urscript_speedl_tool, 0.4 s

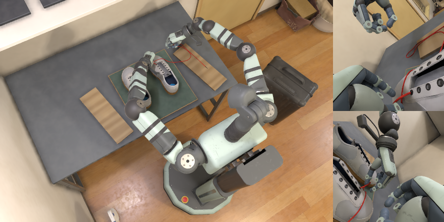R 106 1343 865, -28 95 -12, -92 -30 -25, 0, tips 15 31 90, 16 48 92, 6 36 63, -8 34 56. L 7 1402 809, 10 97 21, -25 23 -94, 6, tips 12 -26 104, 13 -52 106, 5 -37 62, -8 -34 56. Base. Camera 2260, 6 94 35, 100 -6 0

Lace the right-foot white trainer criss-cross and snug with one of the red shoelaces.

speedl(in_tool([0.000, 0.000, 0.000, 0.00, 0.00, 0.00]), a=5) # right
rq_move(255) # right
set_thumb([0.000, 0.000, 0.000]) # right
set_index([0.000, 0.000, 0.000]) # right
set_middle([0.000, 0.000, 0.000]) # right
set_ring([0.000, 0.000, 0.000]) # right
speedl(in_tool([0.031, -0.005, -0.023, -0.13, -0.19, -0.50]), a=5) # left
rq_move(237) # left
set_thumb([0.000, 0.000, 0.000]) # left
set_index([0.000, 0.000, 0.000]) # left
set_middle([0.000, 0.000, 0.000]) # left
set_ring([0.000, 0.000, 0.000]) # left
set_base([0.000, 0.000, 0.000])
